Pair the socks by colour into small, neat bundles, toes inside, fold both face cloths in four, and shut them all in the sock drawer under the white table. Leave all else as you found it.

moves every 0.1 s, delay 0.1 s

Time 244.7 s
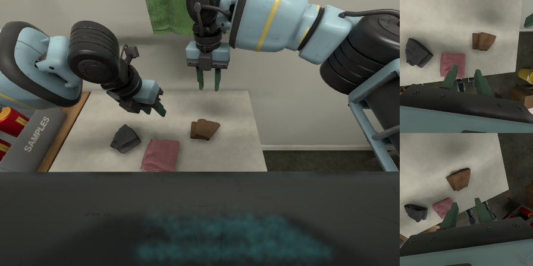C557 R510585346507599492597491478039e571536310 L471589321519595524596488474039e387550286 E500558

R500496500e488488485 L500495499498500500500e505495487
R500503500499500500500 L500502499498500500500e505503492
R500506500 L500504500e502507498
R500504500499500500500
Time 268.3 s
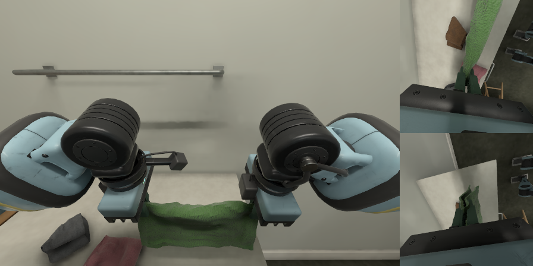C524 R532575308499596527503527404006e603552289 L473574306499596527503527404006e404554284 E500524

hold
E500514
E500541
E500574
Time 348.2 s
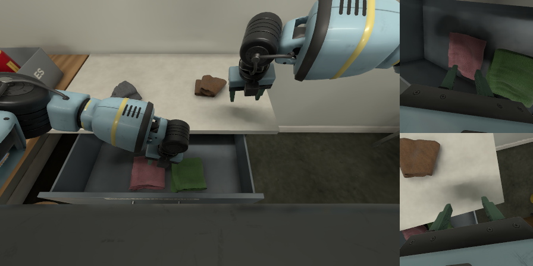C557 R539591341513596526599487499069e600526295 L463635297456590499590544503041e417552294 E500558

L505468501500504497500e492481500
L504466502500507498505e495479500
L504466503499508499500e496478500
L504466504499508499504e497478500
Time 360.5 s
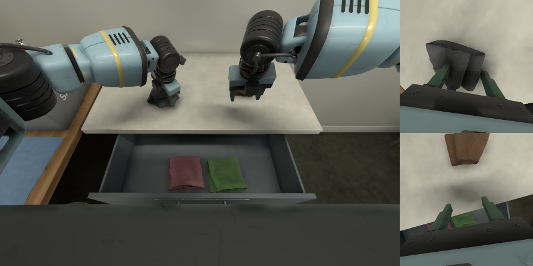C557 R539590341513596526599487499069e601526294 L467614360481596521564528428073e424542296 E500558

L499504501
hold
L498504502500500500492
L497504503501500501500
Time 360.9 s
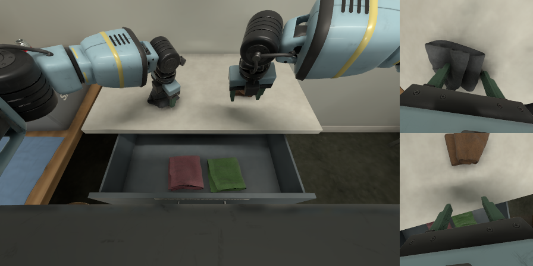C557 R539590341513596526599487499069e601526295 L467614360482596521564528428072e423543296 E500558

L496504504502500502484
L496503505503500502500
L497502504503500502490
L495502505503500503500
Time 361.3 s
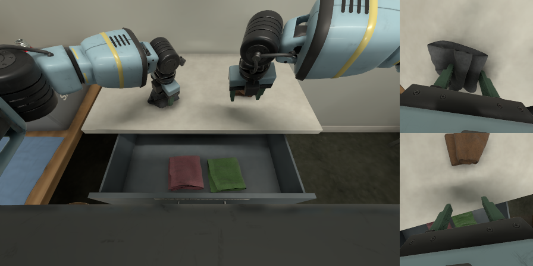C557 R539590341513596526599487499069e601526295 L466615361480595522563530428058e423543296 E500558

L497502504503500503490
L497502504503499503490
L497502503503500503490
L496502504504500504500
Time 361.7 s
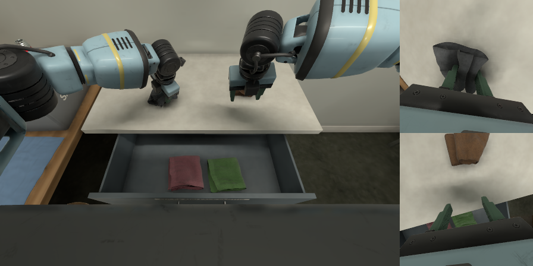C557 R539590341513596526599487499069e601526294 L465615363476593527562536430038e424543296 E500558

L497503503505500505492
L497503503507500506500
L497503503506500505490
L498502502503500503490
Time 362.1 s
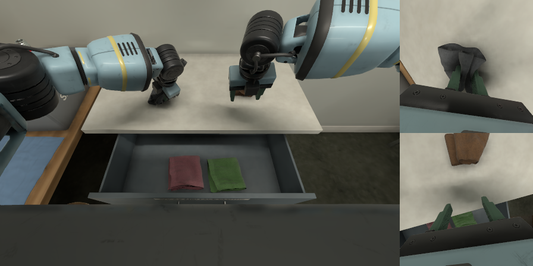C557 R539590341513596526599487499069e601526295 L464615364469589534559546433024e425542297 E500558

L499503500501500501490
hold
L499504500500500500491
L500504500499500500491
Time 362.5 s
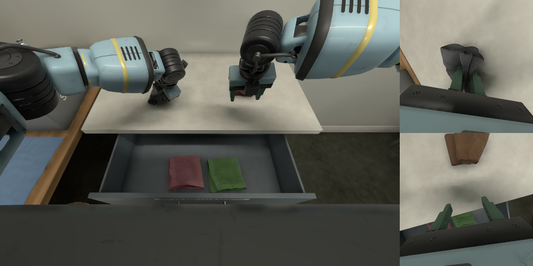C557 R539590341513596526599487499069e601526295 L463614365467586538557550435017e425542297 E500558

L500504500499500500492
hold
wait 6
L499500501499500499500
L499495501499500498500
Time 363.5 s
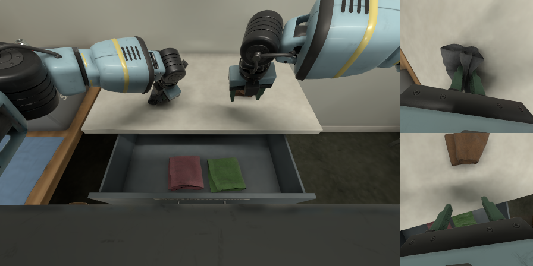C557 R539590341513596526599487499069e601526295 L463614365466586537557550435017e426542297 E500558

L499487501498500498500
L498480501498499497500
L497473499497497497500
L496468495496494496500
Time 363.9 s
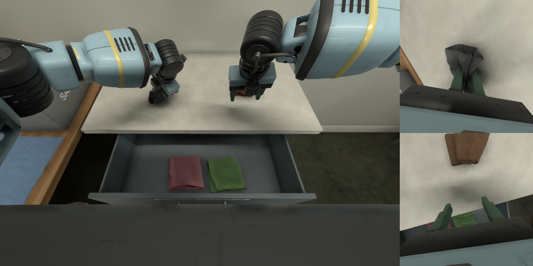C557 R539590341513596526599487499069e601526294 L463609365469588535559547434016e424539296 E500558

L494466491496493496500e492480498
L492470488496493496500
L492478486497492497500
L492488484497491497500
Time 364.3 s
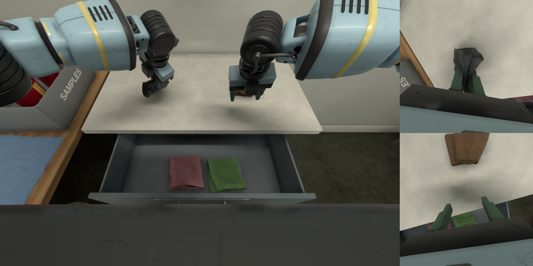C557 R539591341513596526599487499069e601526294 L460596361471592527567540438016e419532295 E500558

L492495481498491497500
L492498478498490498500
L492498474499490498500
L491498471499490498500
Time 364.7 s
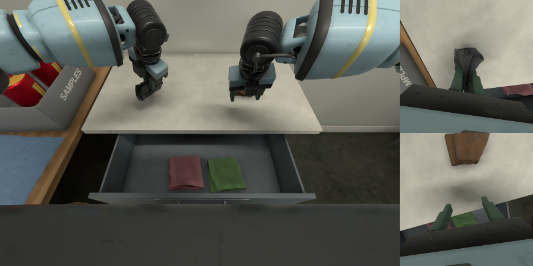C557 R539591341513596526599487499069e601526294 L457592353472594521577535446016e413531293 E500558

L490499469499490498500e479496491
L490500467498490498500e479495490
L491500465498490498500
L491499465499490498500
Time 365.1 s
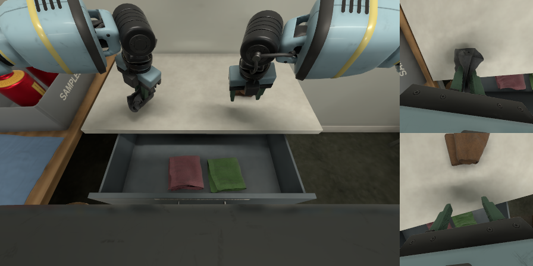C557 R539590341513596526599487499069e601526294 L453592339472595515585532457016e404529289 E500558

L491499465499490498500
L491500465498490498500
L491500467498490498500
L492500468499490497500e483498488
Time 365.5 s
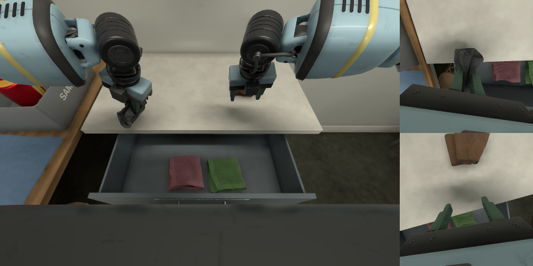C557 R539590341513596526599487499069e601526294 L449591324474596510591528470016e395529283 E500558

L493500471499490498500
L493500473499490498500
L493503476499491498500
L493506480499492498500
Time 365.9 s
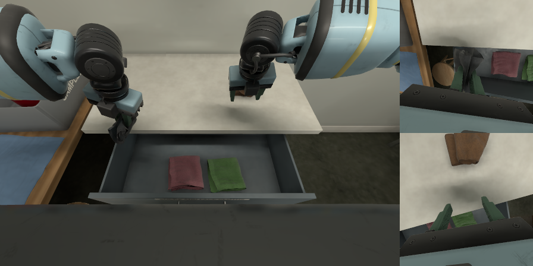C557 R539591341513596526599487499069e601526294 L446591311476597505595525483016e389529278 E500558

L494513482499493497500
L495520483500493497500
L495527484500493498500
L495531485500493498500
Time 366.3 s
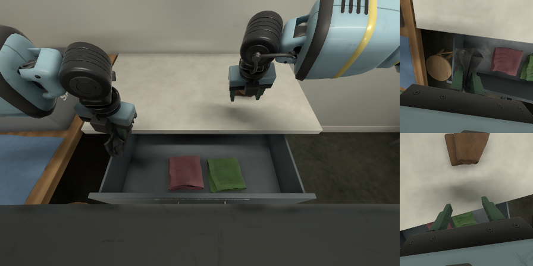C557 R539591341513596526599487499069e601526294 L444597302480598502598521493016e383533274 E500558

L495530488500494498500e494513494
L496526490500495498500e495509495
L497520493500496498500
L498513496
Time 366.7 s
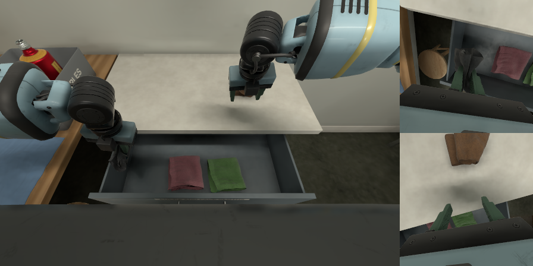C557 R539591341513596526599487499069e601526294 L442609297482598500598518501016e381539272 E500558

L500506499
L500502499500499500500
hold
hold
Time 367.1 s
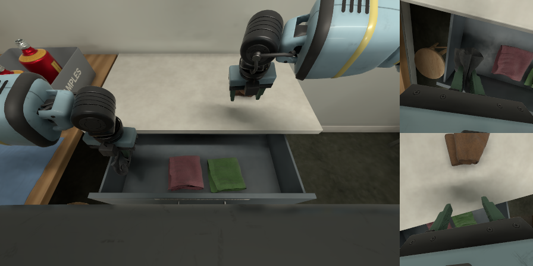C557 R539590341513596526599487499069e601526294 L442613295483599500599517503016e380540271 E500558

hold
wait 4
L499503500
L497506500500499501500
L495510501500499502500
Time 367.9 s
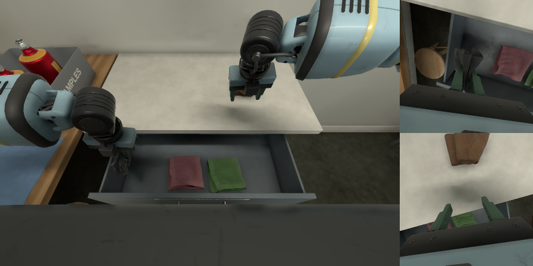C557 R539590341513596526599487499069e601526294 L442613295483599500599517503016e380540271 E500558

L495514501500499502500
L494518500500500503500
L494520500500500503500
L496521501500499503500
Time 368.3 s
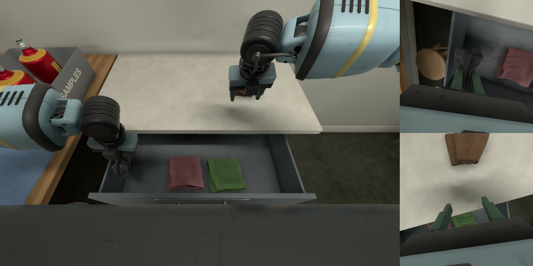C557 R539590341513596526599487499069e601526294 L439620295479598499598521503016e380543271 E500558

L497522501500499504500
L498521501500500504500
L498521500500500503500
L499521500501499503500e508508506
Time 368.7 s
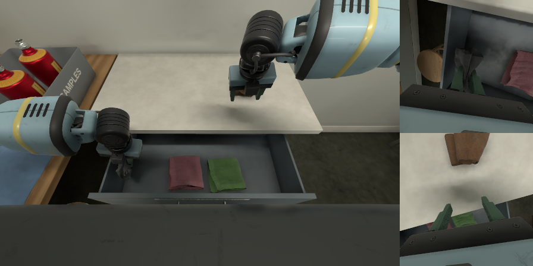C557 R539590341513596526599487499069e601526294 L438629296474597499597526503016e383548273 E500558

L499521500501499504500
L501520500500500505500
L502521500500500506500
L504521500500499508500
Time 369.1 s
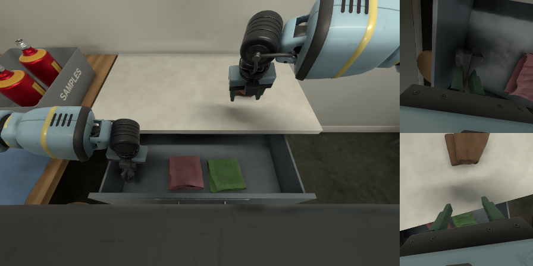C557 R539590341513596526599487499069e601526294 L438639296469595499595531503016e387553276 E500558

L506520500500499508500
L509519500500500508500
L510518500500500508500
L513517500500500509500e531514513
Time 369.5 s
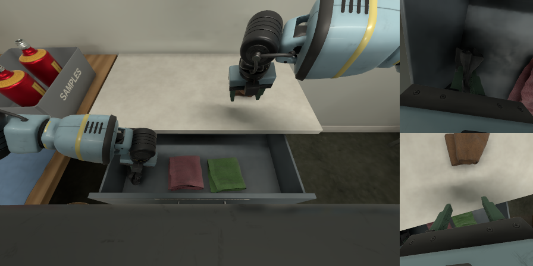C557 R539590341513596526599487499069e601526294 L441647296458591498591542503016e396559282 E500558

L514515500500500508500e532513512
L514513500500500507500
L512510499500499505500
L510507499500499504500
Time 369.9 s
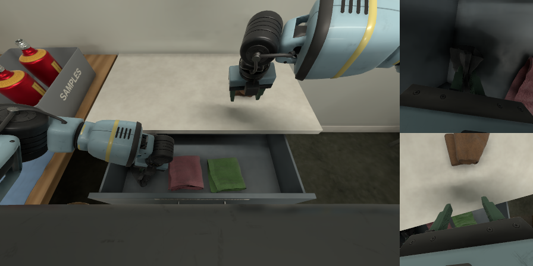C557 R539591341513596526599487499069e600526294 L447654296448585498585552503016e409565287 E500558

L507504500
hold
L501500500500500501500
hold
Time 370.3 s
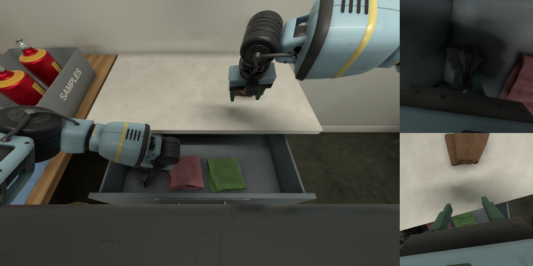C557 R539591341513596526599487499069e601526294 L449655296446584498584554503016e414568288 E500558

hold
hold
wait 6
L502500500501500494510
L504500501501501488517
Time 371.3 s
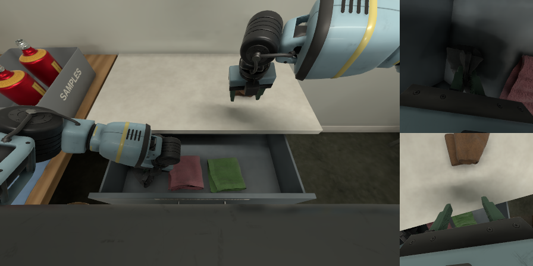C557 R539591341513596526599487499069e601526294 L449655296446584498584554503016e414568288 E500558

L505500501500500488500
L506500500500500491508
L506500500500500493500
L506500500500500494509
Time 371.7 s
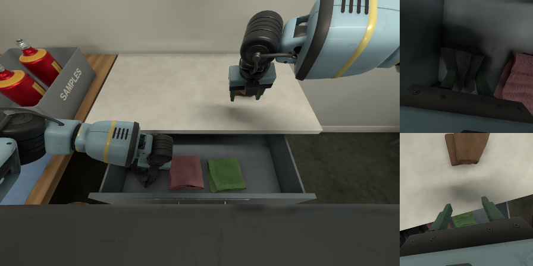C557 R539591341513596526599487499069e601526294 L452655296461592499592539503041e407567285 E500558

L506499500500500495500
L506499500500500496508
L506500500500500497500
L505499500500500498500
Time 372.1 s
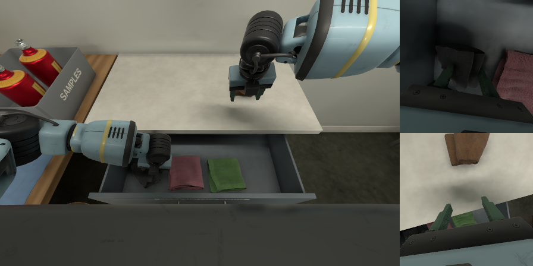C557 R539591341513596526599487499069e601526294 L454655296467594499594533503058e405567285 E500558

L505497500500500498500
L505493500e502494503
L507488500
L509484500
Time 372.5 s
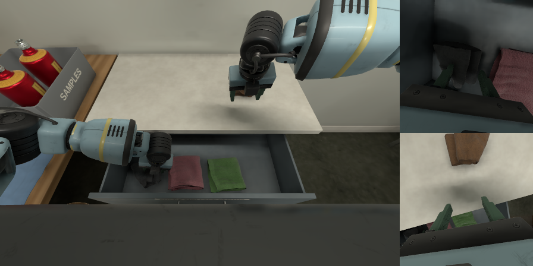C557 R539591341513596526599487499069e601526294 L457653296469595499595531503058e405566285 E500558

L508480500
L505476500500500499500
L502475500500500498500
L501475500500500497500
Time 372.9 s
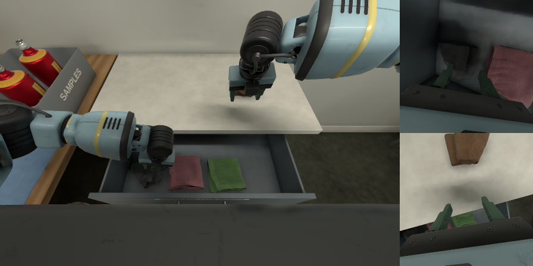C557 R539591341513596526599487499069e601526294 L459644296470595499595530503058e405562286 E500558

L500474500500500497500e489484499
L500474500500500496500e490483499
L500474500500500496500
L500473500500501497500
